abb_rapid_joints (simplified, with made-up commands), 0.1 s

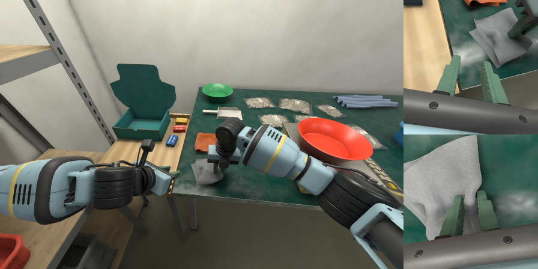R joints 96 13 -72 76 67 -91 54, 560 -32 15, -1 9 -100, 7 -99 -9, 20. L joints 100 52 -88 136 29 -68 68, 481 129 102, 65 -30 -70, -42 -91 0, 30. Torso joints 360. Base. Head 5 42. Camera 214 7 517, 74 6 -67, 9 -100 0
T_ROB_R: MoveAbsJ [95.8,12.7,-72.5,75.6,66.8,-90.6,54.4], v10, fine, tool0;
T_ROB_R: g_MoveTo 19.7;
T_ROB_L: MoveAbsJ [99.8,51.7,-88.0,136.2,29.4,-68.2,68.3], v10, fine, tool0;
T_ROB_L: g_MoveTo 30.0;
Set_torso [359.6];
Set_base [0.0,0.0,0.0];
Set_head [4.9,42.1];

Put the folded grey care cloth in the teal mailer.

T_ROB_R: MoveAbsJ [95.7,12.2,-72.6,75.3,66.5,-90.4,54.6], v30, fine, tool0;
T_ROB_R: g_MoveTo 14.8;
T_ROB_L: MoveAbsJ [99.8,51.8,-88.0,136.2,29.5,-68.2,68.3], v10, fine, tool0;
Set_base [0.2,0.1,0.0];
